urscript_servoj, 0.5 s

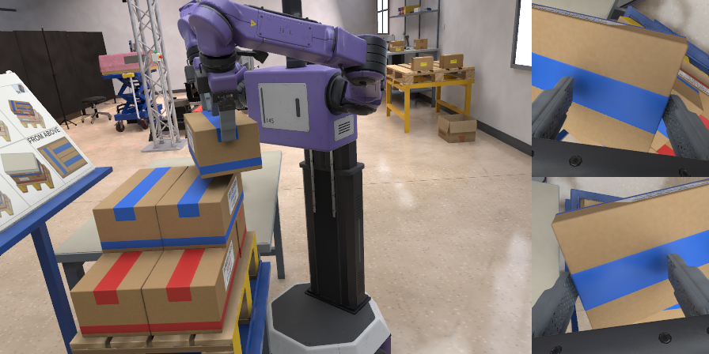R joints 155 8 51 92 -4 -68 102, 463 55 405, 19 29 -94, 49 80 35, 94. L joints 117 35 81 62 0 -136 53, 556 204 405, -19 -30 -93, 49 79 -36, 94. Torso joints 711. Base. Camera 1111 862 565, -67 -67 -32, -68 73 -9
servoj([2.7055, 0.1387, 0.8945, 1.6059, -0.0661, -1.1934, 1.7832]) # right
rq_move(0) # right
servoj([2.0500, 0.6101, 1.4065, 1.0777, 0.0000, -2.3787, 0.9283]) # left
rq_move(0) # left
set_torso([0.711])
set_base([0.000, 0.000, 0.0000])

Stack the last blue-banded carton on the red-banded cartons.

servoj([2.7120, 0.1461, 0.8996, 1.6177, -0.0806, -1.1430, 1.7786]) # right
servoj([2.0493, 0.6169, 1.4139, 1.0985, 0.0295, -2.3661, 0.9327]) # left
set_base([-0.063, -0.003, 0.1030])
